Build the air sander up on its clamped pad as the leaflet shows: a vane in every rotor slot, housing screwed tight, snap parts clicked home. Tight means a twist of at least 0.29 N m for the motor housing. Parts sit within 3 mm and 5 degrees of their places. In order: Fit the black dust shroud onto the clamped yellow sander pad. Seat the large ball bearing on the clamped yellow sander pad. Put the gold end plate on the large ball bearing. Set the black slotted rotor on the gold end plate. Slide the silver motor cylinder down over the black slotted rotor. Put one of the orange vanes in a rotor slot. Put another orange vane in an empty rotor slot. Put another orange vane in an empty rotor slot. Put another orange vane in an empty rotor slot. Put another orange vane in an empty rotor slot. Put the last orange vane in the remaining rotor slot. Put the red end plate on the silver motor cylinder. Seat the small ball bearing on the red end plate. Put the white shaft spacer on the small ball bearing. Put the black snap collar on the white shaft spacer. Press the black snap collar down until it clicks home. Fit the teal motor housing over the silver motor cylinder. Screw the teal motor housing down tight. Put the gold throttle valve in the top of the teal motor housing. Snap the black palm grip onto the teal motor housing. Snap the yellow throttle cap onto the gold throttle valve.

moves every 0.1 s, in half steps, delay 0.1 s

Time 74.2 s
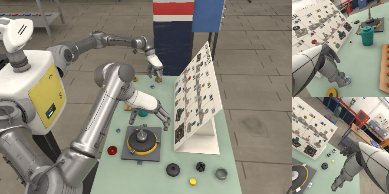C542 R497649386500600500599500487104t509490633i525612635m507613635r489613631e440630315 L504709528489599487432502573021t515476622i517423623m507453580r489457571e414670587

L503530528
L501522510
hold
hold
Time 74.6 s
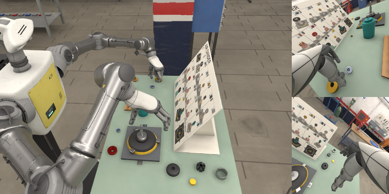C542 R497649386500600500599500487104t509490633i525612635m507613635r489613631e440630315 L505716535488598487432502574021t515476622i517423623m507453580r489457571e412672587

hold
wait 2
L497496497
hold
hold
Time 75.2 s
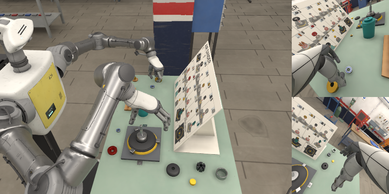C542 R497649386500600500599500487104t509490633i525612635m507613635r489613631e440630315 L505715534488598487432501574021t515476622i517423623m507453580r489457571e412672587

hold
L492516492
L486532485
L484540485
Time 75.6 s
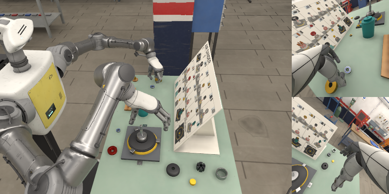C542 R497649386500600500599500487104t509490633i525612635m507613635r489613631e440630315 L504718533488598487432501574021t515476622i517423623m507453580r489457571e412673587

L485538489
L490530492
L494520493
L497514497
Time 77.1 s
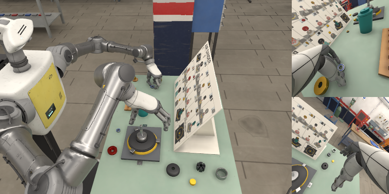C542 R497649386500600500599500487104t509490633i525612635m507613635r489613631e440630315 L502727531488599488432501574018t516474622i517426624m507453580r489457571e410678586

Lt501495500i501505500
Lt501496500i501505500
Lt500499500i500501500
Lt500496499i500504498m500500499r500500499
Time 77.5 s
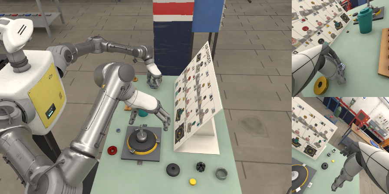C542 R497649386500600500599500487104t509490633i525612635m507613635r489613631e440630315 L502727531488599487432501574012t516469622i518429624m507453580r489457571e409678586

Lt501492498i501508497m500500496r500500497
Lt501490497i502510496
Lt501490497m500500497r500500497
Lt501490497i502510496m500500497r500500497
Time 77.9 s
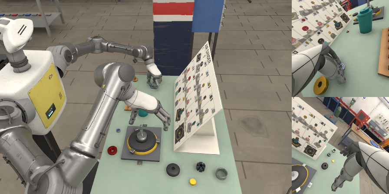C542 R497649386500600500599500487104t509490633i525612635m507613635r489613631e440630315 L502727531488598487432501574010t517468622i519430623m507453576r489457568e409678586

Lt501490497m500500497r500500497
Lt501490498m500500497r500499497
Lt501490498m500500497r500499497
hold
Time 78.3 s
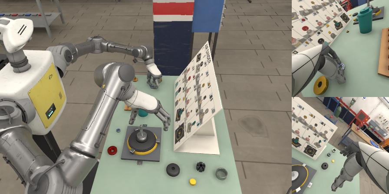C542 R497649386500600500599500487104t509490633i525612635m507613635r489613631e440630315 L502727531488598487432501574010t517468622i519431623m507453573r489456565e409678586

L498492499t501490497m500500497r500499497
L498486499
L498482499t501490497i501510497m500499498r500499498
L499478496
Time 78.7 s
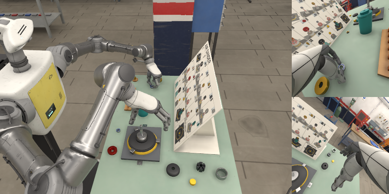C542 R497649386500600500599500487104t509490633i525612635m507613635r489613631e440630315 L502726531488598487432501574008t517467622i519431623m507453570r489455562e409677586

L498466492
L499456486
L502448467
L507444445
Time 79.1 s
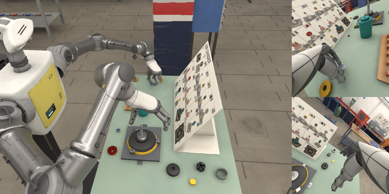C542 R497649386500600500599500487104t509490633i525612635m507613635r489613631e440630315 L502718529488599487432501574009t517467622i519432624m507452569r489454561e410674587

L510448423
L510454409
L510460401
L510464399
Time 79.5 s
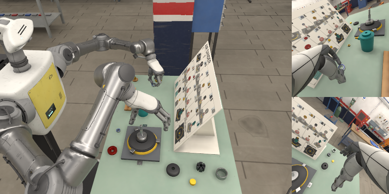C542 R497649386500600500599500487104t509490633i525612635m507613635r489613631e440630315 L504708512488599488432501574009t517467622i519432624m507452569r489454561e419673584

L509468397e571526453
L507470395
L500470395
L496470396
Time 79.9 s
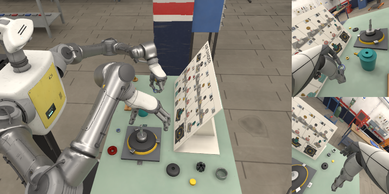C542 R497649386500600500599500487104t509490633i525612635m507613635r489613631e440629315 L506701490488598488432501574009t517467622i519432624m507452569r489454561e434677575

L491470397
L485470399
L478470398
L472472398
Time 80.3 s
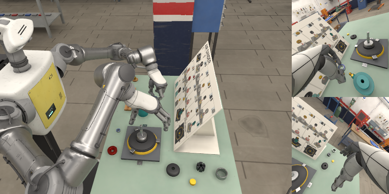C542 R497649386500600500599500487104t509490633i525612635m507613635r489613631e440629315 L504695468488599488432501574009t517467622i519432624m507452569r489454561e448679563

L467472401
L463472402
L461474403
L460476405
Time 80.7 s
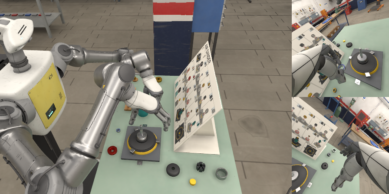C542 R497649386500600500599500487104t509490633i525612635m507613635r489613631e440629315 L499690449488599488432501574009t517467622i519432624m507452569r489454561e460680548

L461482411e539508418
L463488421
L469498436
L475508451
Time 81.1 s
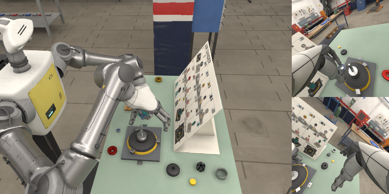C542 R497649386500600500599500487104t509490633i525612635m507613635r489613631e440629315 L491687429488599488432501574009t517467622i519432624m507452569r489454561e469681531

L484516471
L492516485
L497510497
hold
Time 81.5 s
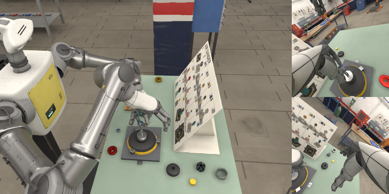C542 R497649386500600500599500487104t509490633i525612635m507613635r489613631e440629315 L487690421488599488432501574009t517467622i519432624m507452569r489454561e470683524

L497500503
hold
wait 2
L499498502
L499500504
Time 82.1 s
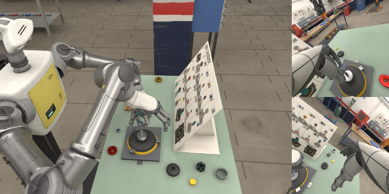C542 R497649386500600500599500487104t509490633i525612635m507613635r489613631e440629315 L487690421488599487432501574009t517467622i519432624m507452569r489454561e470684524

hold
hold
hold
L499498502498500500500
L499498502496500501500
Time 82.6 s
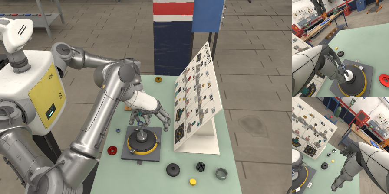C542 R497649386500600500599500487104t509490633i525612635m507613635r489613631e440629315 L487690422488598487432501574009t517467622i519432624m507452569r489454561e469684525

L499500502494500501500
L499500502494500501500
L499500504494500501500
L499500504494500501500
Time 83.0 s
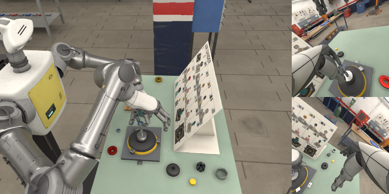C542 R497649386500600500599500487104t509490633i525612635m507613635r489613631e440629315 L487691422487598484432503574009t517467622i519432624m507452569r489454561e468685526

L499506502
L498510500496500501500
L498512500
L498514500
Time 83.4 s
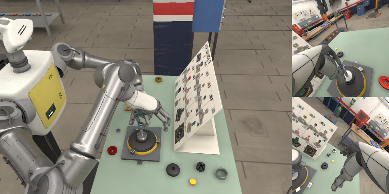C542 R497649386500600500599500487104t509490633i525612635m507613635r489613631e440629315 L488692422486597480432505573009t517467622i519432624m507452569r489454561e467688528

L496518501
L496522501
L499526502
L499526502
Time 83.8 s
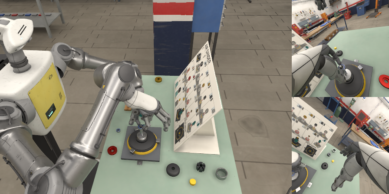C542 R497649386500600500599500487104t509490633i525612635m507613635r489613631e440629315 L487697422486597480432505574009t517467622i519432624m507452569r489454561e465691528

L498528500
L498528500
L498528500
L498526500
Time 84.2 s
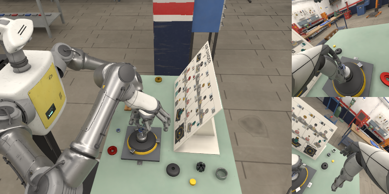C542 R497649386500600500599500487104t509490633i525612635m507613635r489613631e440629315 L488703422486597480432505573009t517467622i519432624m507452569r489454561e462694529

L498524500
L497522503
L497512503
hold
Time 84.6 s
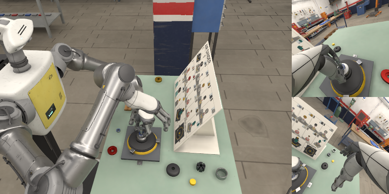C542 R497649386500600500599500487104t509490633i525612635m507613635r489613631e440629315 L487709422486597480432505573008t517467622i519431624m507452569r489454561e459698530

L498498500
hold
Li501509496m500499499r500499499
Lt501494501i500505501m500501503
Lt498508510i500488511m499502524r500500501
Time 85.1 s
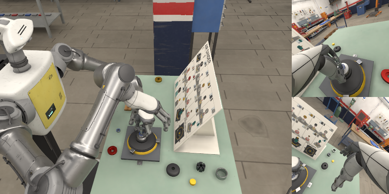C542 R497649386500600500599500487104t509490633i525612635m507613635r489613631e440629315 L487709422486597480432505573009t517467622i518432624m507451568r489454560e459698530

Lt494528513i503469512m499484552r500502505
Lt493537510i504461508m500447560r501503507
Lt494536504i505471500m501436539r500501506
Lt496525498i505490499r500501506
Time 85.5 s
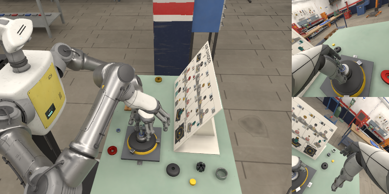C542 R497649386500600500599500487104t509490633i525612635m507613635r489613631e440629315 L487708422486597481432505574069t511493637i521395637m506420632r489456566e460697530

Lt498511497i503496499m501480500r500500505
hold
L496494501t500500499i501499500m500502500r500500501
L498478500t501495500i500504500m500508500
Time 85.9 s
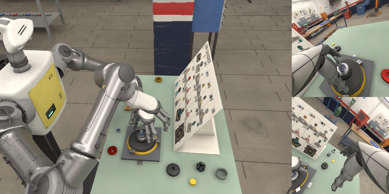C542 R497649386500600500599500487104t509490633i525612635m507613635r489613631e440629315 L487709422486597480432505573103t509509633i525389635m507388635r489456571e459698530

L500458500t501491500i500508500m500511500
L498434500t502490501i500509500m500511500
L496420501t502490500i500509500m500510500
L499418504t502490500i500510500m500510500
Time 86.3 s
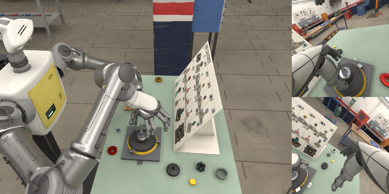C542 R497649386500600500599500487104t509490633i525612635m507613635r489613631e440629315 L487698422486597480432505573082t511498634i525398636m507401635r489456571e463693529

L501428510t502490500i500510500m500505500
L503444528502500500500t501495500i500504500m500505500
L507460552t501497500i500504500
L513476577501500498500t500498500i500501500m500502500
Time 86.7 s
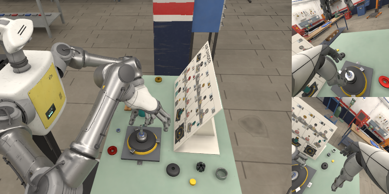C542 R497649386500600500599500487104t509490633i525612635m507613635r489613631e440629315 L488684426487597481432505573063t512488634i525408636m507410635r489456571e468683529

L518490596503500497500t500492500i500504500m500503500r500500498
L518504605503500497500t500499500i500502500m500501500r500501500
L519512607503500497500r500500501
L520516604505500497500m500499500r500500501
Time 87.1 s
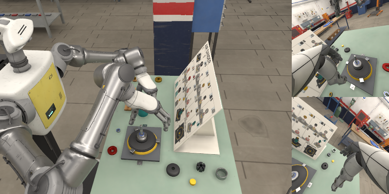C542 R497649386500600500599500487104t509490633i525612635m507613635r489613631e440629315 L493683447489598483432505573056t513484634i525411636m507412635r489457571e461680546

L520518604505500497500t500502500e442496572
L520520604505500497500
L518520605505500497500
L518520605507500496500
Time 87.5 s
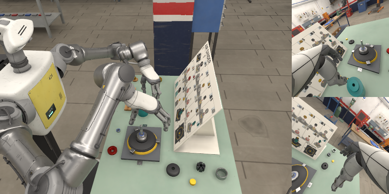C542 R497649386500600500599500487104t509490633i525612635m507613635r489613631e440630315 L498688470492599486432505574059t513487634i525411636m507411635r489457571e448679563

L518520603507500496500
L520520602505500497500
L520520602505498495500
L520520602507498494500e447488534
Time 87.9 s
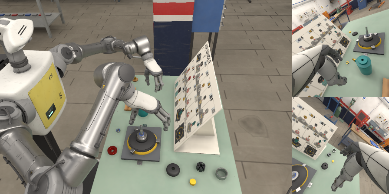C542 R497649386500600500599500487104t509490633i525612635m507613635r489613631e440630315 L502693492495599489433504574059t512487634i525411636m507411635r489457571e434674576

L518520605507500496500e452488529
L518520603507500496500
L519520600505500497500
L520520602505500497500
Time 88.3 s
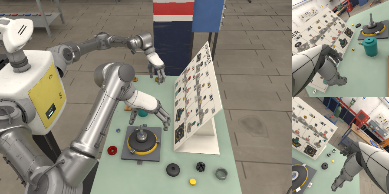C542 R497649386500600500599500487104t509490633i525612635m507613635r489613631e440630315 L507697515498600493433504574059t512487634i525411636m507411635r489457571e422671584

L518522603505500497500
L517526601505498497500
L518530596505498497500
L515534583505500497500
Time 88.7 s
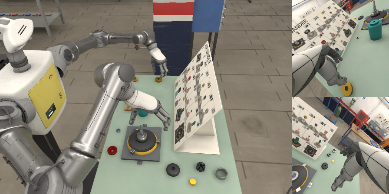C542 R497649386500600500599500487104t509490633i525612635m507613635r489613631e440630315 L512703538501600496432504574059t512487634i525411636m507411635r489457571e415669587

L513536567
L506532542
L501526520
L500514506
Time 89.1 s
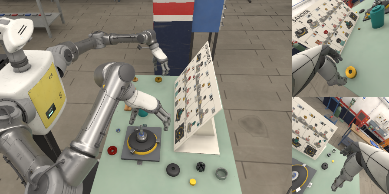C542 R497649386500600500599500487104t509490633i525612635m507613635r489613631e440630315 L514710550502600497433504574059t512487634i525411636m507411635r489457571e413671587

hold
hold
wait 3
L497496497
L497496495
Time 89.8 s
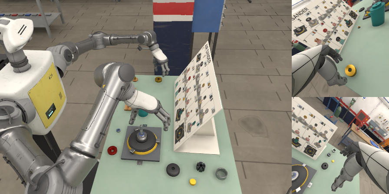C542 R497649386500600500599500487104t509490633i525612635m507613635r489613631e440630315 L515712551502600497433503574059t512487634i525411636m507411635r489457571e413672587

hold
hold
hold
L492514494502500500500
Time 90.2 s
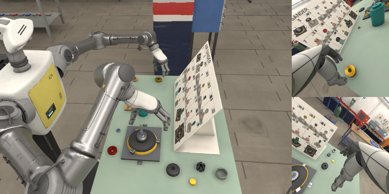C542 R497649386500600500599500487104t509490633i525612635m507613635r489613631e440630315 L515712551502600497433503574059t512487634i525411636m507411635r489457571e413671587

L487532491
L487540491
L489536490500500498500
L490532492
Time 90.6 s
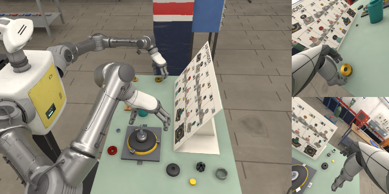C542 R497649386500600500599500487104t509490633i525612635m507613635r489613631e440630315 L513719549502600498433503574059t512487634i525411636m507411635r489457571e411674587

L493524496
L495512497
hold
hold
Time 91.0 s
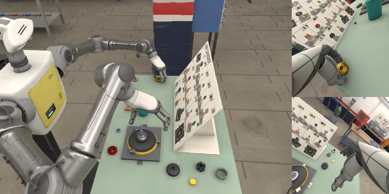C542 R497649386500600500599500487104t509490633i525612635m507613635r489613631e440630315 L512723549502600498433503574059t512487634i525411636m507411635r489457571e410677586

Lt500498500i500501500m500502500
Lt501495500i500505500m500505500
Lt501491500i500508500m500508500
Lt502489501i500510500m500510500
Lt500498500i500501500m500501500
Lt500494499i500503499m500503499r500500499
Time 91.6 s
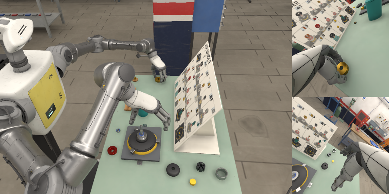C542 R497649386500600500599500487104t509490633i525612635m507613635r489613631e440630315 L512723549502600498433503574044t514480634i525419636m507420635r489457571e410677586

Lt501489498i500505499m500505499r500500497
Lt501485497i500508498m500508498r500500497
Lt501487498i499507499r500500497
Lt501486497i499507499r500500497
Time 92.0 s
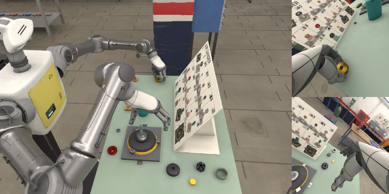C542 R497649386500600500599500487104t509490633i525612635m507613635r489613631e440630315 L512723549502600498433503574039t514477634i526421635m507422635r489457568e410677586

Lt501486497r500500497
Lt501486498r500500497
Lt501487498r500499497
L498496499t501487498r500499497
